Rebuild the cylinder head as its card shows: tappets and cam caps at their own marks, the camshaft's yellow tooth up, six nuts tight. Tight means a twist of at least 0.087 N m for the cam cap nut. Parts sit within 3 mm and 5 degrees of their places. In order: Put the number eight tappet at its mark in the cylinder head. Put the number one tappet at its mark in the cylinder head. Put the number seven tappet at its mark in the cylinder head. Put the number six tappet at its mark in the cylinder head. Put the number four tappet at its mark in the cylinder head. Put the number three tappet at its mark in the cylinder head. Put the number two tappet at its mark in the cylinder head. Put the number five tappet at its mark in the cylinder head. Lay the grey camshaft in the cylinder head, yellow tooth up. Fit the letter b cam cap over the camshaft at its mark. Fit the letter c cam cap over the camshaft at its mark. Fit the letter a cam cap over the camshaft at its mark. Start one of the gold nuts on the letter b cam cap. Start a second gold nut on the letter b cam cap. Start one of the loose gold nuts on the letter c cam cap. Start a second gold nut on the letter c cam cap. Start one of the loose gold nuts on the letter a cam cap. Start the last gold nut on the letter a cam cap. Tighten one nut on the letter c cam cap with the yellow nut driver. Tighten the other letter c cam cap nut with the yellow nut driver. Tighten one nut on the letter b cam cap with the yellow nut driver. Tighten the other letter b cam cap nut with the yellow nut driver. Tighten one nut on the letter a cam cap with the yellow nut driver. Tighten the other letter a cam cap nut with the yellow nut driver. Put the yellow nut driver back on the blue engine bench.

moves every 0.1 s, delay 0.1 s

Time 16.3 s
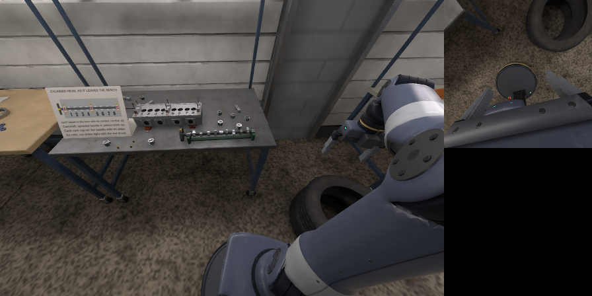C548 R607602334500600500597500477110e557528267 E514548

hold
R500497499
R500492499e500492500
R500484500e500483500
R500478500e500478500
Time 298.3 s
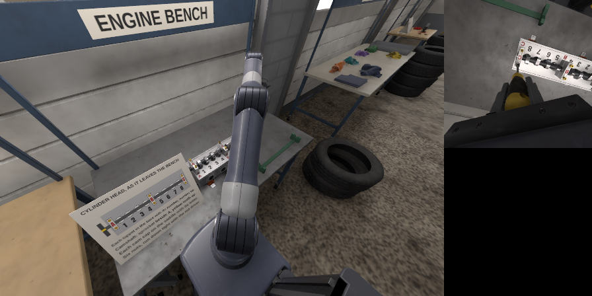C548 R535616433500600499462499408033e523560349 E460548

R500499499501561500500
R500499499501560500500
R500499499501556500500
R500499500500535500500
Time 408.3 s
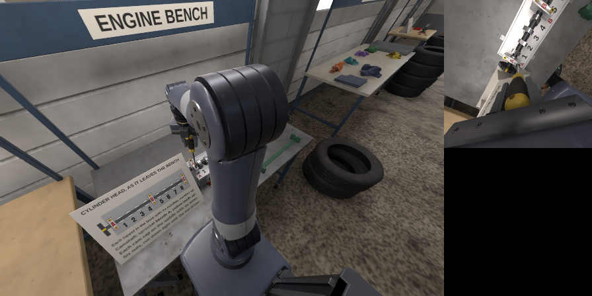C548 R468616359500600500599500487033e506527290 E460548

R501500500500556500500
R501500500500557501500
R500500500500556500500
R500500500500556500500
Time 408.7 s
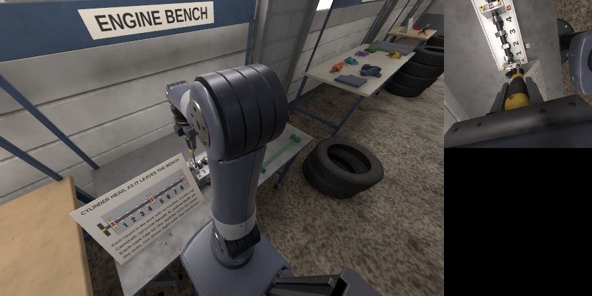C548 R468616359500600500549500413033e506527290 E460548

R500500500500549500500
R500500500501534500500
R500500500500520500500
R500500500500510500500
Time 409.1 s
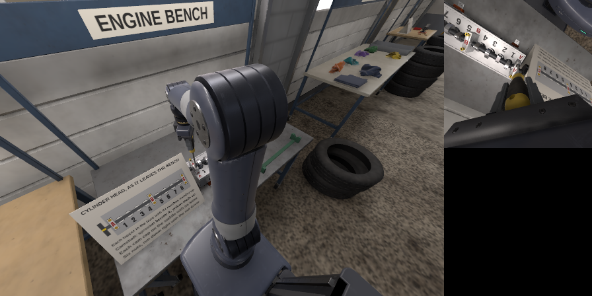C548 R468616359500600500491500400033e506527290 E460548

hold
hold
R500500500500495500500
R500499500500489500500
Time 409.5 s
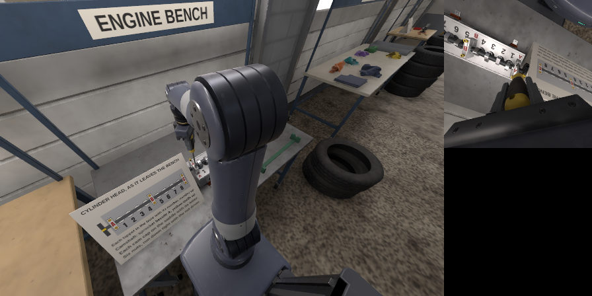C548 R468616359500600500487500401033e506527290 E460548

R500496500500491500500
R501493500
R501490500
R501489500500497501500
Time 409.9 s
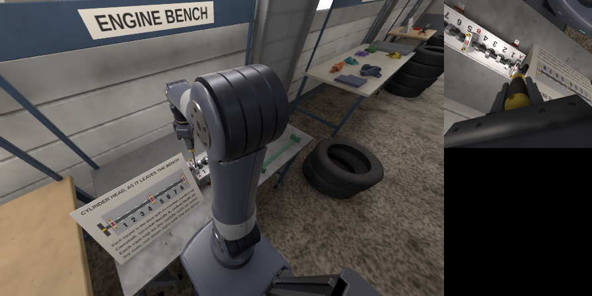C548 R468615359500600500497500400033e506527290 E460548

R500489500500485501500
R500491501499471500500
R499494501499458500500
R499497501498449501500
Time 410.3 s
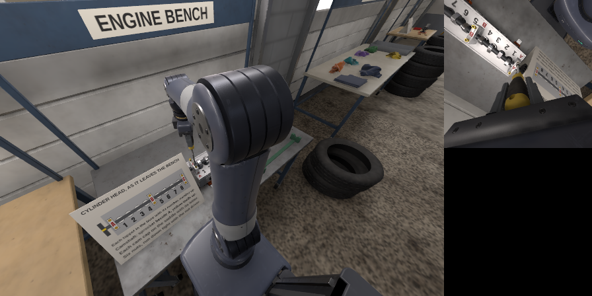C548 R468610359500600499519499402033e507527289 E460548

R499498501498445501500
R500499501498444500500
R500498501498443499500
R500498502498444499500
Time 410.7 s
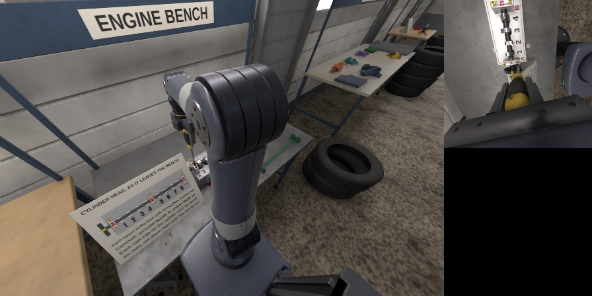C548 R467610360501600496589497454033e505527291 E460548

R500498502498445499500
R500498502499445499500
R500498502500445498500
R500498502500444498500
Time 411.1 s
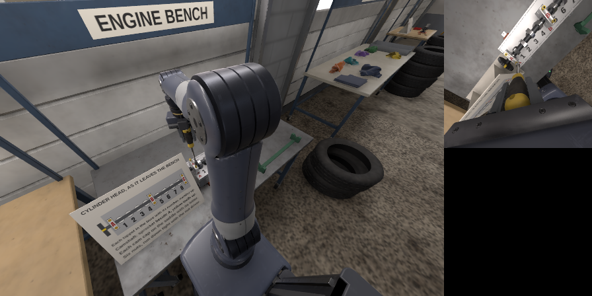C548 R467609361506600498594495534033e505527292 E460548

R500498502500443498500
R500498503500444498500
R500498503500445498500
R499498503501444498500
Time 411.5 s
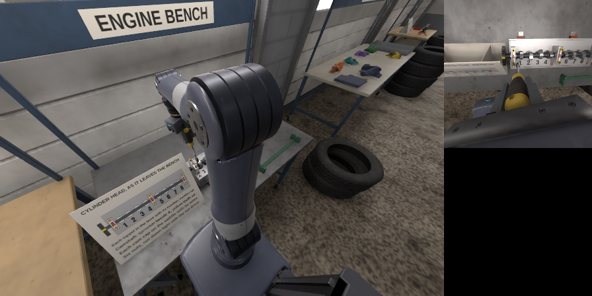C548 R467608362509600503546493588033e505527291 E460548

R498498503502443499500
R498498502502444499500
R498498503502443499500
R498498502502445499500
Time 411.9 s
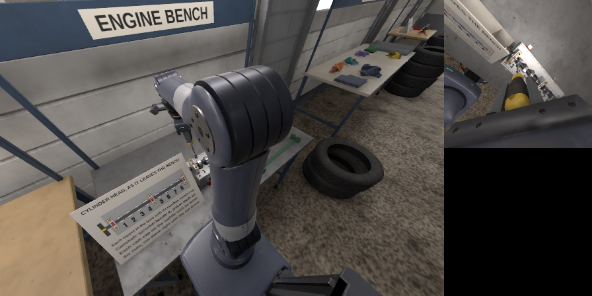C548 R466608363504599512464491593033e507526288 E460548

R497498502502444500500
R497499501502446501500
R499507501501459500500
R499515501501472500500
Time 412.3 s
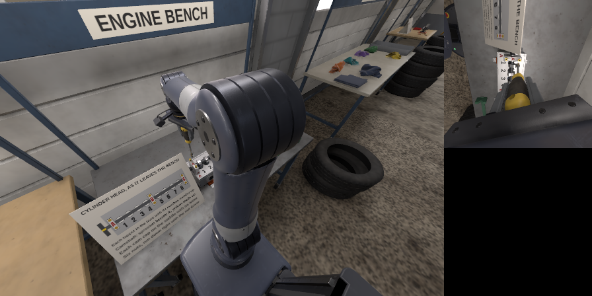C548 R464608364492599513405488530033e508526286 E460548

R500512500500487500500
R501504499500496500500
hold
R500499500
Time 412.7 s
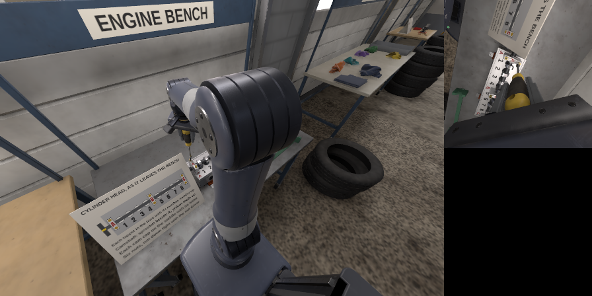C548 R464612364490599512401489513033e508526287 E460548

hold
hold
R500499500500499500500
hold
hold
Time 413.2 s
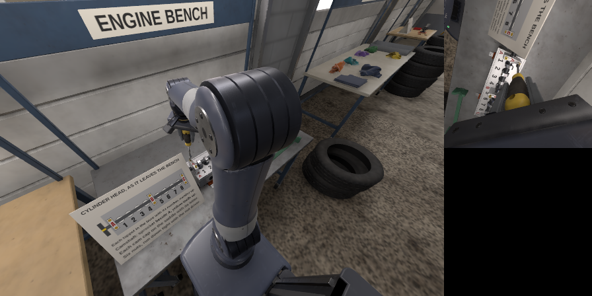C548 R464612364490599512401489512033e508526287 E460548

R501500500500499500500
R500501500501494500500
R500502500501489500500
R500501500501492500500
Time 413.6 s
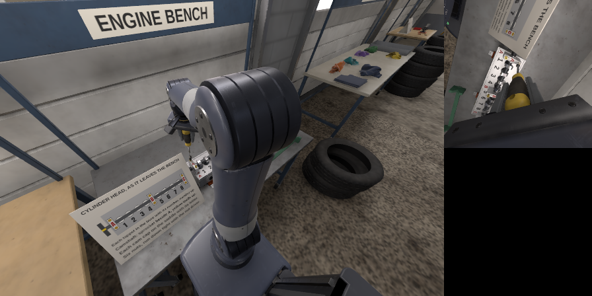C548 R464612364489599512401489504033e508526287 E460548

R500501500500497500500
R500501500
hold
R501501500
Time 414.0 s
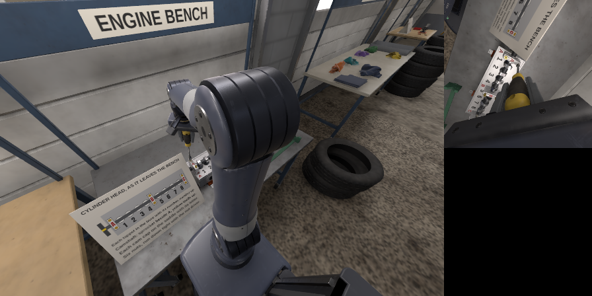C548 R464613364489599512401489501033e508526287 E460548

R501499500
hold
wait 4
R500500501
R499500502
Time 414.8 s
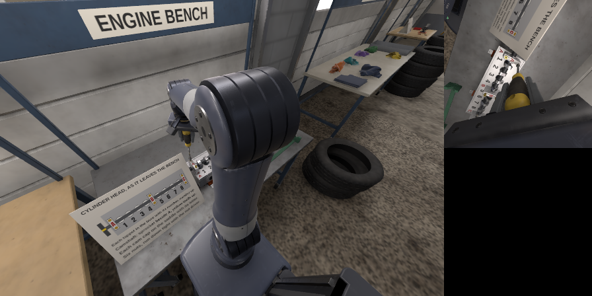C548 R464613364489599512401489501033e508526287 E460548

R499500502
R499500502500501500500
R499500501500507501500
R500500500500510502500
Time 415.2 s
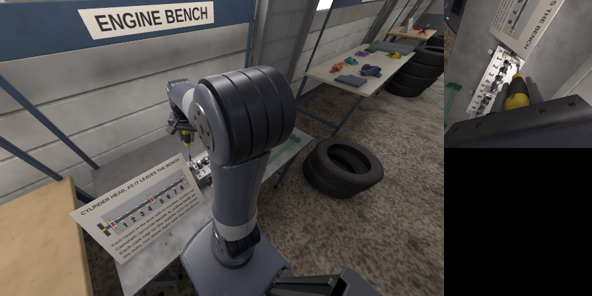C548 R463613365490599511401489505033e507527288 E460548

R500500500501494500500
R500500500503480498500
R500500500501498501500
R501500500498523504500
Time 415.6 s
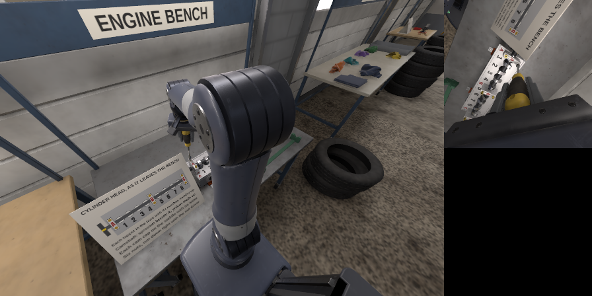C548 R463613365490599512401490498033e507526288 E460548

R500500500498522503500
R500499500
hold
hold
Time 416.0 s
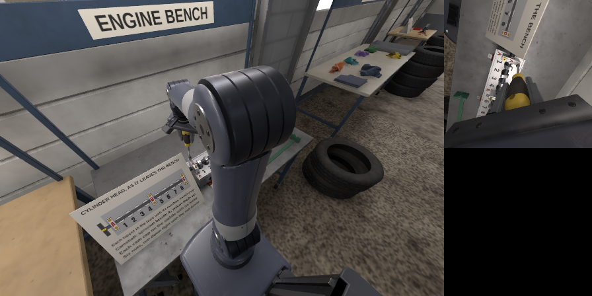C548 R463613365490599512402488518033e507526288 E460548

R498499503496523502500
R496499506493546502500
R494500508491554501500
R494501508492554499500
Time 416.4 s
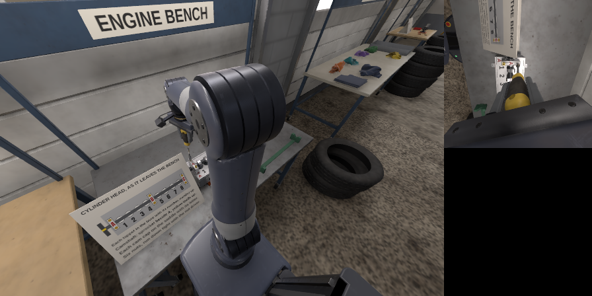C548 R462613367494600507425491566033e504527293 E460548

R494503508493556498500
R495503506494555498500
R497503504497555499500
R499502501499556500500
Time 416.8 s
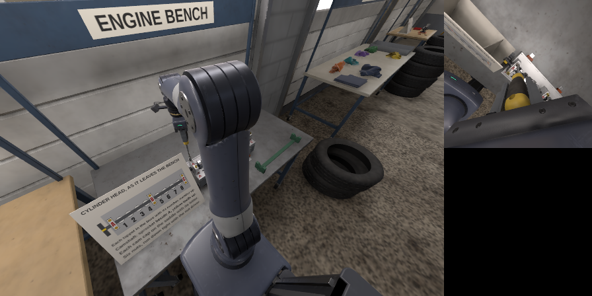C548 R459615369500600500497500600033e500529300 E460548

R500501500500556501500
R500500500500556501500
R500500500500555501500
R500500500500556501500
